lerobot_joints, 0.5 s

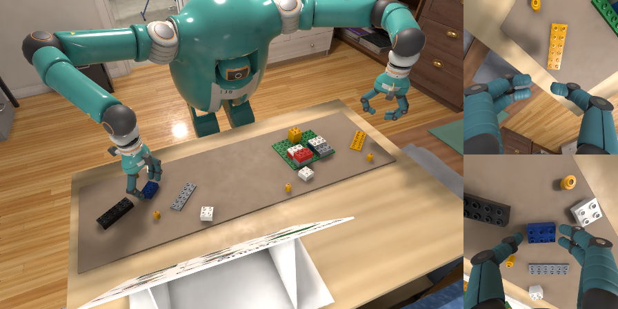R joints 88 106 -73 115 98 -71 -105, 422 -417 819, 0 1 -100, -72 69 0, 56, tips 0 -37 146, 12 36 146, -12 36 146. L joints 92 80 -55 99 -87 95 -102, 524 320 876, -1 0 -100, -80 -60 1, 27, tips 0 23 130, 12 -21 131, -12 -22 131. Torso joints 377. Base. Camera 1004 -380 1436, -67 26 -70, 41 91 -5
{"right_j1.pos": 87.6, "right_j2.pos": 106.0, "right_j3.pos": -72.9, "right_j4.pos": 115.5, "right_j5.pos": 98.3, "right_j6.pos": -71.1, "right_j7.pos": -104.9, "right_grip.pos": 45, "right_thumb_x.pos": 0.0, "right_thumb_y.pos": -37.1, "right_thumb_z.pos": 145.7, "right_index_x.pos": 11.5, "right_index_y.pos": 36.2, "right_index_z.pos": 146.4, "right_middle_x.pos": -11.5, "right_middle_y.pos": 36.1, "right_middle_z.pos": 146.4, "left_j1.pos": 91.7, "left_j2.pos": 80.1, "left_j3.pos": -54.9, "left_j4.pos": 99.0, "left_j5.pos": -86.6, "left_j6.pos": 94.6, "left_j7.pos": -102.0, "left_grip.pos": 21, "left_thumb_x.pos": 0.0, "left_thumb_y.pos": 22.7, "left_thumb_z.pos": 129.7, "left_index_x.pos": 11.5, "left_index_y.pos": -21.3, "left_index_z.pos": 130.8, "left_middle_x.pos": -11.5, "left_middle_y.pos": -21.5, "left_middle_z.pos": 130.7, "t1.pos": 376.7, "forward.pos": 0.0, "left.pos": 0.0, "turn_left.pos": 0.0}

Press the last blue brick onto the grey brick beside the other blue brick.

{"right_j1.pos": 86.7, "right_j2.pos": 105.7, "right_j3.pos": -73.3, "right_j4.pos": 115.6, "right_j5.pos": 97.4, "right_j6.pos": -69.9, "right_j7.pos": -104.6, "right_grip.pos": 37, "right_thumb_x.pos": 0.0, "right_thumb_y.pos": -28.1, "right_thumb_z.pos": 145.7, "right_index_x.pos": 11.5, "right_index_y.pos": 28.2, "right_index_z.pos": 146.4, "right_middle_x.pos": -11.5, "right_middle_y.pos": 28.1, "right_middle_z.pos": 146.4, "left_j1.pos": 91.7, "left_j2.pos": 80.1, "left_j3.pos": -54.9, "left_j4.pos": 99.0, "left_j5.pos": -86.6, "left_j6.pos": 94.6, "left_j7.pos": -102.0, "left_grip.pos": 22, "left_thumb_x.pos": 0.0, "left_thumb_y.pos": 23.0, "left_thumb_z.pos": 129.9, "left_index_x.pos": 11.5, "left_index_y.pos": -21.3, "left_index_z.pos": 130.9, "left_middle_x.pos": -11.5, "left_middle_y.pos": -21.7, "left_middle_z.pos": 131.1, "t1.pos": 376.7, "forward.pos": -0.1, "left.pos": 0.0, "turn_left.pos": 0.0}
